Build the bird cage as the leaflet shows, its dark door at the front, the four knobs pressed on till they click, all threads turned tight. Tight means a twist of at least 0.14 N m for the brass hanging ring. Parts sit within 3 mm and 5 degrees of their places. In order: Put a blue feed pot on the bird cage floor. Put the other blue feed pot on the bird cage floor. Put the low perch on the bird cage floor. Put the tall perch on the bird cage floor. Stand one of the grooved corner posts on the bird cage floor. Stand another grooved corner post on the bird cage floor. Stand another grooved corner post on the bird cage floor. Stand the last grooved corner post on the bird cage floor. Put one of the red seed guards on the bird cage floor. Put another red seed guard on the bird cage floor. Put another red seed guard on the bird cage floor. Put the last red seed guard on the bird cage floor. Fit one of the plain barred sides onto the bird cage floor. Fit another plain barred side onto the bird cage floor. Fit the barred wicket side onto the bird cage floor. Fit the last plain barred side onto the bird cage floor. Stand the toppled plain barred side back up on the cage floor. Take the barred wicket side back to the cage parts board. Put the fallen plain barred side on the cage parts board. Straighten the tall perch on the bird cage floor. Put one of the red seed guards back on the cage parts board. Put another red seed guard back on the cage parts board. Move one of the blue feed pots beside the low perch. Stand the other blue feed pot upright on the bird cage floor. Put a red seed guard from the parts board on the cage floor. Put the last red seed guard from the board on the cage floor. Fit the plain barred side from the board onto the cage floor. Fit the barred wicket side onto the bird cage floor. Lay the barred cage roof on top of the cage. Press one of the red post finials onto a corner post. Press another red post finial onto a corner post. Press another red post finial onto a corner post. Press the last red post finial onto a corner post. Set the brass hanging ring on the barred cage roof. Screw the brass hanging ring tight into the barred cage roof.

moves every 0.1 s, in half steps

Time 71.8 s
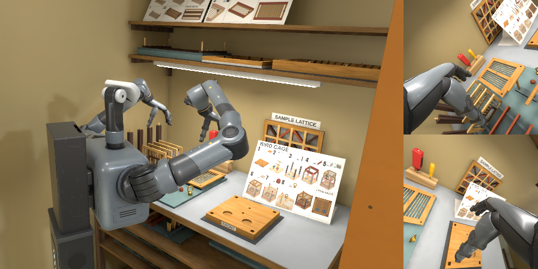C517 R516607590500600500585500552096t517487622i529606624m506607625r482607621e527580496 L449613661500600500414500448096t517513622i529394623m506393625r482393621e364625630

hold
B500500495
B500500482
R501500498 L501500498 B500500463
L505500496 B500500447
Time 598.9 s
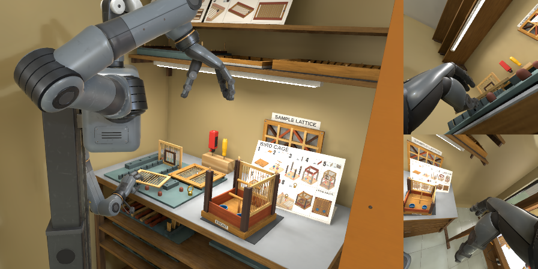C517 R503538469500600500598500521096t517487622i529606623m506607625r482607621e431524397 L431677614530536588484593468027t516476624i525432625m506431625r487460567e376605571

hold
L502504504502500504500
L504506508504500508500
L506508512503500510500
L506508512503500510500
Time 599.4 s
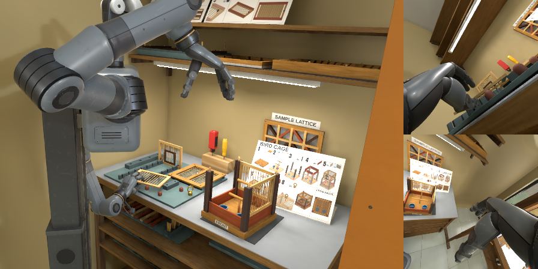C517 R503538469500600500598500521096t517487622i529606623m506607625r482607621e431524397 L432679616528535589479593470027t516476624i525432625m506431625r487460567e377606572

L506506512502500507500
L505504514501500506500
L505502516
L505500516502500501500
L507500518
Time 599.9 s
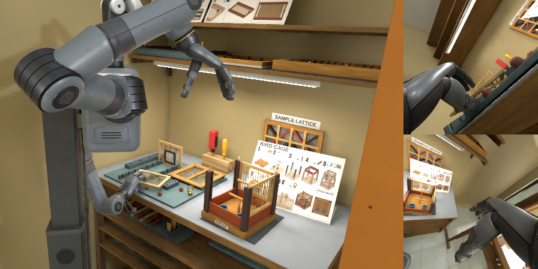C517 R503538469500600500598500521096t517487622i529606623m506607625r482607621e431524397 L433680620527535590475593471027t516476624i525432625m506431625r487460567e378607574

L505500516
L503500510
hold
hold
L503500502
L504498505
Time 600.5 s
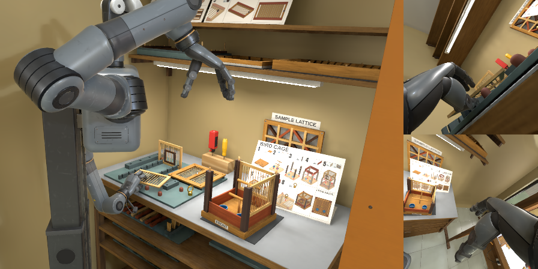C517 R503538469500600500598500521096t517487622i529606623m506607625r482607621e431524397 L434680622527535590475593471027t516475624i525432625m506431625r487460567e378607576

L501498506
hold
L500500500
hold
Lt500496500i500504500m500503500
Lt500494500i499507500m500505500
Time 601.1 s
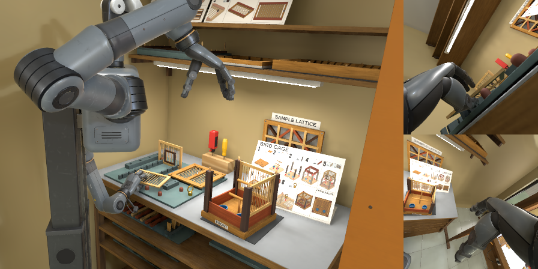C517 R503538469500600500598500521096t517487622i529606623m506607625r482607621e431524397 L434679623527535590475593471024t516474624i525434625m506433625r487460567e378607576

Lt500493500m500505500
Lt500494500i499507500m500505500
Lt500494500i499507500m500505500
Lt500494500i499507500m500505500
Lt500494499i499507499m500506499
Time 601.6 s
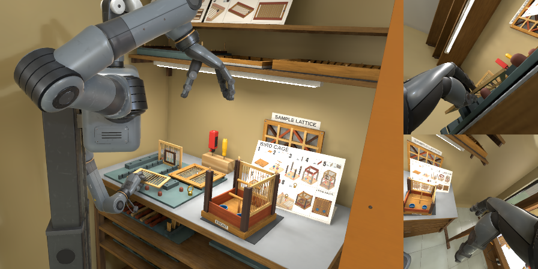C517 R503538469500600500598500521096t517487622i529606623m506607625r482607621e431524397 L434679623527535590475593471007t516466624i524443626m506441625r487460567e378607576

Lt500499499i500503499m500506500
Lt501497499i500504499m500501500
Lt502484495i499509497m500504498r500500499
Lt504471488i499515494m500509494r500500497
Lt505464483i498519491m500514492
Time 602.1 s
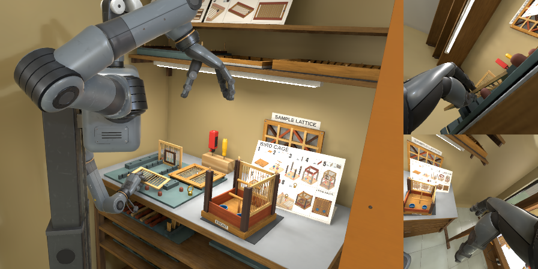C517 R503538469500600500598500521096t517487622i529606623m506607625r482607621e431524397 L434679623527535590475593471002t516463623i524445625m506444624r487460565e378607576

Lt505466484r500500497
Lr500500497
Lr500500497
Lr500500497
hold
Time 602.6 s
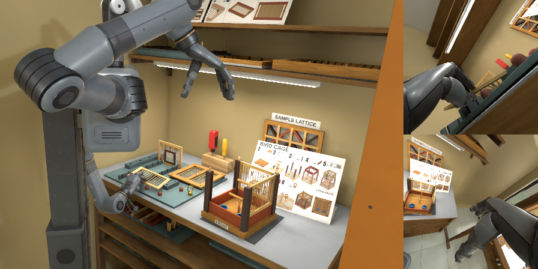C517 R503538469500600500598500521096t517487622i529606623m506607625r482607621e431524397 L434679623527535590476593472002t515463623i524445625m506444624r487460560e378607576

L500500500i498520491r500499497
L500494500
L499486502e485492494
L500476503t506468484r500499498
L502468504
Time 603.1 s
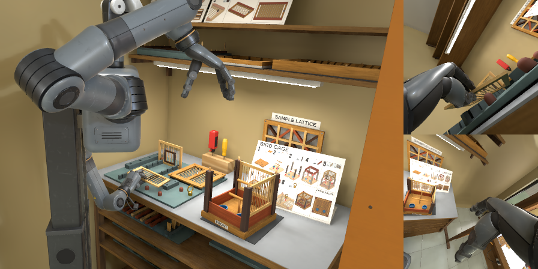C517 R503538469500600500598500521096t517487622i529606623m506607625r482607621e431524397 L434675623527535590475593471001t515462623i524445625m506444624r487458557e375605575

L502464507
L503464510
L503464512495500504500
L504464515489500504500
L504468515484500505500
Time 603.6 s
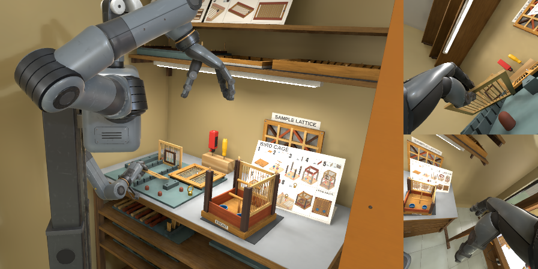C517 R503538470500600500598500521096t517487622i529606623m506607625r482607621e431524397 L435666626526541587473590465001t516461623i524444626m506443625r487458556e367597577

L506474512484500505500t506471486m500515491r500499500
L504484505490500503500
L502494501
hold
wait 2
Lt507471486i498522489r500503501
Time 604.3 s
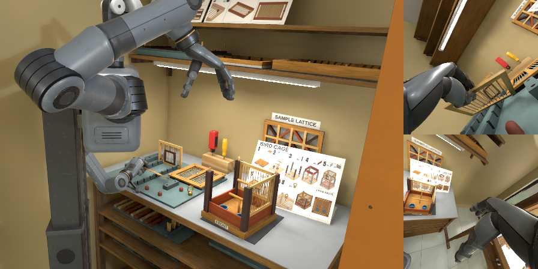C517 R503538469500600500598500521096t517487622i529606623m506607625r482607621e431524397 L436663628525547585471587460001t516461623i524444626m506443624r486457556e363593578

hold
Li498522490r500503502
Lr500503502
hold
hold
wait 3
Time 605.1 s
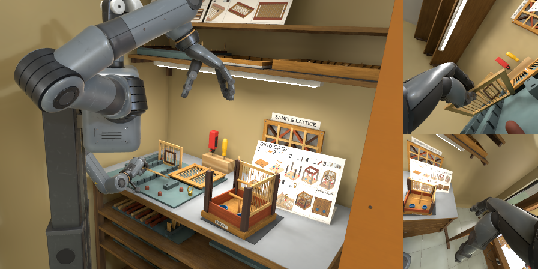C517 R503538469500600500598500521096t517487622i529606623m506607625r482607621e431524397 L436663628525547585471587460001t516461623i524444626m506443624r487462559e363593578

L500494503496500502500
L502490507492500501500
L501488508489500502500
L503486510489500502500
L503480512483498502500
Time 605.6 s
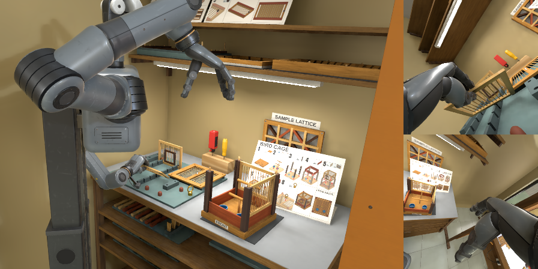C517 R503538469500600500598500521096t517487622i529606623m506607625r482607621e431524397 L436661629524554581470583453001t516461623i524444626m506443624r487462559e360589579

L507476518479498504500
L507474520476498505500
L507474520474498505500
L506472522474498505500
L507474525476498505500
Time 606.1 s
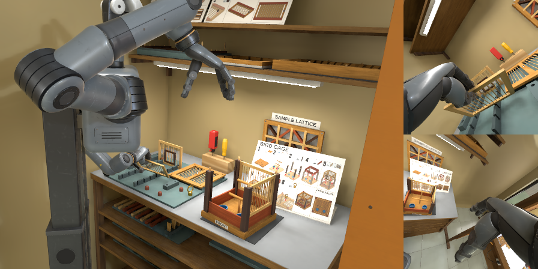C517 R503538469500600500598500521096t517487622i529606623m506607625r482607621e431524397 L438655634519573566468568434001t516461623i524444626m506443624r487462559e354579581

L507474528476496505500
L508476526475496504500e491464536
L509480522478498503500e506446596
L508484519480500503500e530424644
L504486521483498502500e561412660
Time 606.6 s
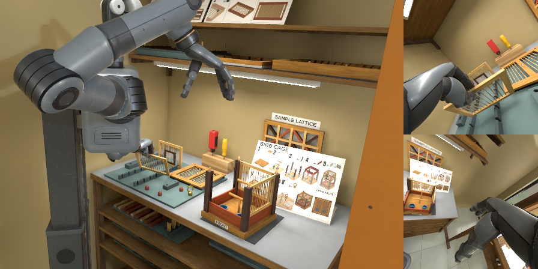C517 R503538469500600500598500521096t517487622i529606623m506607625r482607621e431524397 L439650640515586549467551421001t516461623i524444626m506443624r487462559e355565600

L506490519485498504500e590408654
L507490518486498505500e617402641
L505488516486498505500e643400619
L504488515488498506500e649404588
L503490512490498503500e632428553
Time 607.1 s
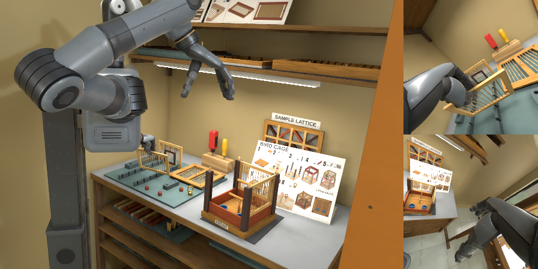C517 R503538470500600500598500521096t517487622i529606623m506607625r482607621e431524397 L440647645511592537466538414001t516461623i524444626m506443624r487462559e388539634

L503492510492498501500e616444531
L503494510493500502500e597456517
L504498505492500504500e571470508
L504496508493500502500e550468500
L501488516493498502500e520468493
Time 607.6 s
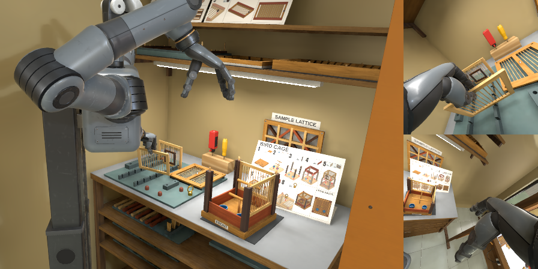C517 R503538470500600500598500521096t517487622i529606623m506607625r482607621e431524397 L441646647509595529466531411001t516461623i524444626m506443624r487462559e411527639

L501488518493498502500e499468492
L501488518490496503500e487468488
L501490516489496502500e485470486
L502492511489498502500e490472487
L502492511492500501500e496476489
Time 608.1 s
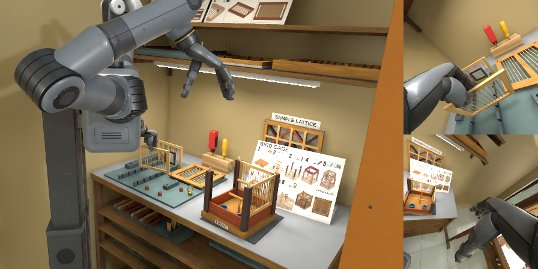C517 R503538470500600500598500521096t517487622i529606623m506607625r482607621e431524397 L442644650507597522467523408001t516461623i524444626m506443624r487462559e410520636

L501492516488498503500e494472485
L506488522482498504500e493462480
L508486523482498504500e494464478
L504488521485498504500e494472481
L502492514489498502500
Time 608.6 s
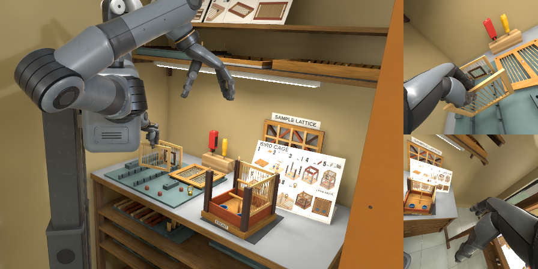C517 R503538469500600500598500521096t517487622i529606623m506607625r482607621e431524397 L443641655503600508468508406001t516461623i524444626m506443624r487462559e408511631

hold
hold
hold
hold
hold
L512484497500506500500
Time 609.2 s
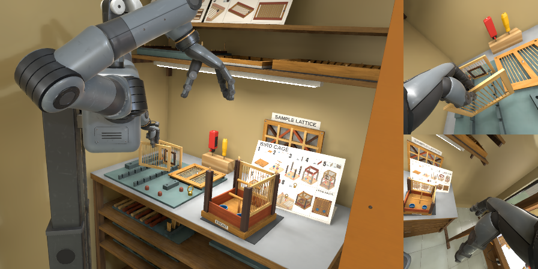C517 R503538470500600500598500521096t517487622i529606623m506607625r482607621e431524397 L443641656503600505468506405001t516461623i524444626m506443624r487462559e408510631

L529468494500512500500
L558468489497520500500
L584476480496530502500
L597482477496534502500
L598486476497536500500
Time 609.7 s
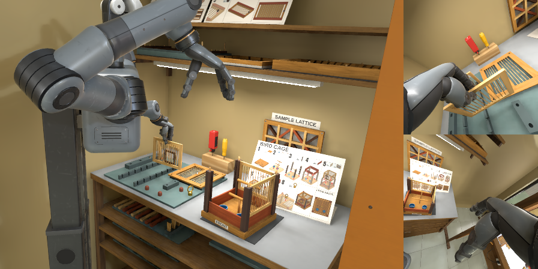C517 R503538469500600500598500521096t517487622i529606623m506607625r482607621e431524397 L463634651503600502446503416001t517461623i524444626m506443624r487462559e408507628

L596486474497536500500
L593486472497536500500
L591484468497538500500
L589480467499538502500
L586476464499536502500
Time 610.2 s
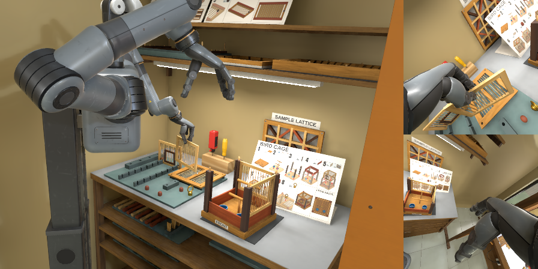C517 R503538469500600500598500521096t517487622i529606623m506607625r482607621e431524397 L488629643501600499420500440001t517461623i524444626m506443624r487462559e411512632

L580476460499536502500
L575472456499536502500
L570468452499536502500
L565466449499538502500
L559464447500538500500e518508506
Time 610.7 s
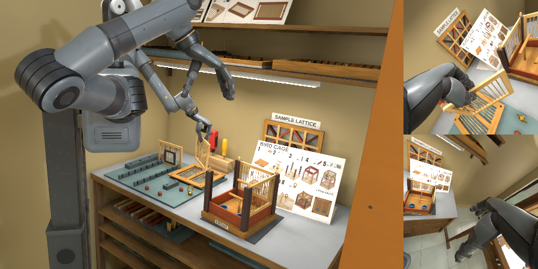C517 R503538470500600500598500521096t517487622i529606623m506607625r482607621e431524397 L508621630498600497404498471001t517461623i524444626m506443624r487462559e415517635

L553462445500538500500
L549462444500536500500
L544460441500536497500
L540460440500538497500
L535462436498538499500
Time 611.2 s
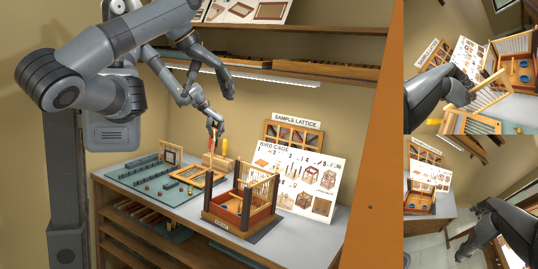C517 R503538470500600500598500521096t517487622i529606623m506607625r482607621e431524397 L520611614498600498400498506001t517461623i524444626m506443624r487462559e423511633

L532464437498536499500
L527464440500536497500
L523464445498536496500
L520468453498532496500e533470459
L517472460498528496500e514496491
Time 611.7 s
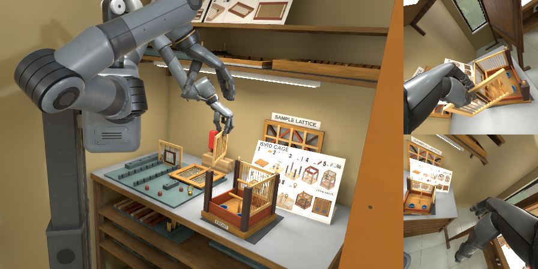C517 R503538469500600500598500521096t517487622i529606623m506607625r482607621e431524397 L527602599500600498408501538001t517461623i524444626m506443624r487462559e438496617

L512478464497528498500e509506502
L514474461497532498500e512508504
L515474459497534498500e515510504
L517478460497534498500e516512505
L513490465497528498500e517516508
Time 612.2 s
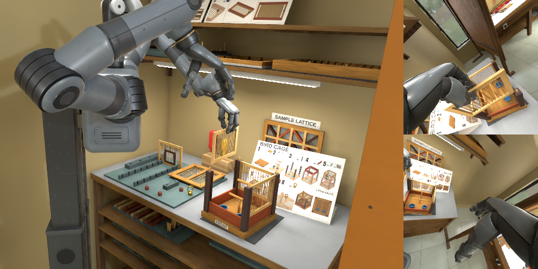C517 R503538469500600500598500521096t517487622i529606623m506607625r482607621e431524397 L531596588501600496424504564001t517461623i524444626m506443624r487462559e442497617

L509504477497516498500e513520512
L504514491498508499500e509518514
hold
hold
hold
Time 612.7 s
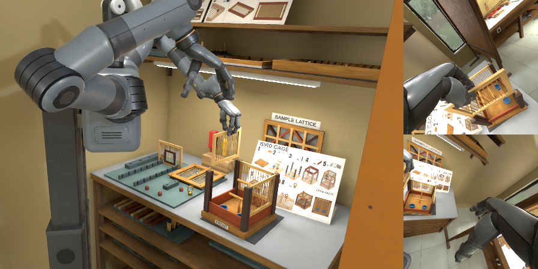C517 R503538470500600500598500521096t517487622i529606623m506607625r482607621e431524397 L532597586501600495427505569001t517461623i524444626m506443624r487462559e444501619

hold
hold
hold
hold
hold
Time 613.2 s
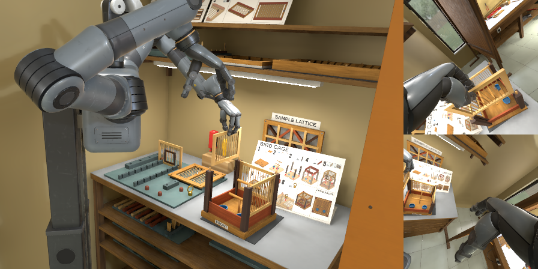C517 R503538469500600500598500521096t517487622i529606623m506607625r482607621e431524397 L532597586501600495427505569001t517461623i524444626m506443624r487462559e444501619

hold
hold
R500504500
R500510500e500510500 Le495504496
R500514500e500516500 Le494508495
R500516500e501520498 Le492508494
